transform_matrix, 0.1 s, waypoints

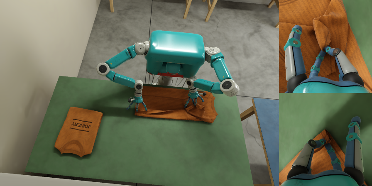R 418 -250 36, 61 2 -79, -79 -1 -61, 0, tips 0 -8 124, 80 0 120, 0 5 123, -75 0 122. L 316 220 43, 48 31 -82, 78 26 56, 0, tips 0 6 125, 75 0 122, 0 -7 125, -83 0 119. Base. Camera 964 -224 1353, -47 -1 -88, -10 99 3
right matrix: 0.022 -0.794 0.608 0.418 -1.000 -0.013 0.019 -0.250 -0.007 -0.608 -0.794 0.036; gripper: 0.000; thumb: 0.000 -0.008 0.124; index: 0.080 0.000 0.120; middle: 0.000 0.005 0.123; ring: -0.075 0.000 0.122
left matrix: -0.388 0.785 0.483 0.316 0.914 0.261 0.311 0.220 0.118 0.562 -0.818 0.043; gripper: 0.000; thumb: 0.000 0.006 0.125; index: 0.075 0.000 0.122; middle: 0.000 -0.007 0.125; ring: -0.083 0.000 0.119
base: 0.000 0.000 0.000

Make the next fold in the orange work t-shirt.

right matrix: 0.022 -0.793 0.608 0.418 -1.000 -0.013 0.019 -0.249 -0.007 -0.608 -0.794 0.036; gripper: 0.001; thumb: 0.000 0.026 0.094; index: 0.084 0.000 0.118; middle: 0.000 -0.035 0.078
left matrix: -0.388 0.785 0.483 0.316 0.914 0.261 0.311 0.219 0.118 0.562 -0.818 0.042; thumb: 0.000 -0.030 0.093; middle: 0.000 0.036 0.076; ring: -0.085 0.000 0.118
